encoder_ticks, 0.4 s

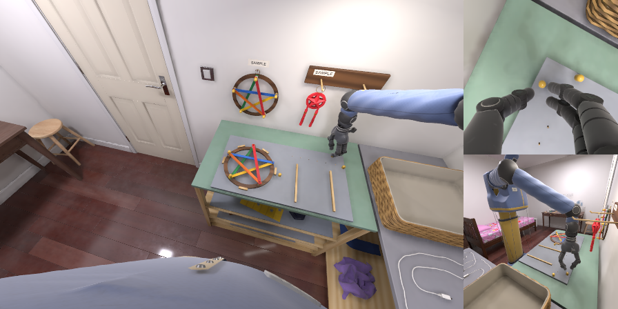R joints 89 27 -127 61 -60 6 -75, 951 -397 74, 5 -18 -98, -92 -40 3, 22, tips 0 -23 177, 15 21 178, -15 22 178. Torso joints 878. Base. Camera 133 14 887, 60 17 -78, 27 -96 -1
3058,2354,602,2738,1366,2118,1191,22,0,-23,177,15,21,178,-15,22,178,878,0,0,2048

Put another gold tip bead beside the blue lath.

3049,2349,612,2737,1344,2050,1033,23,0,-24,177,15,22,178,-15,22,178,877,0,0,2048
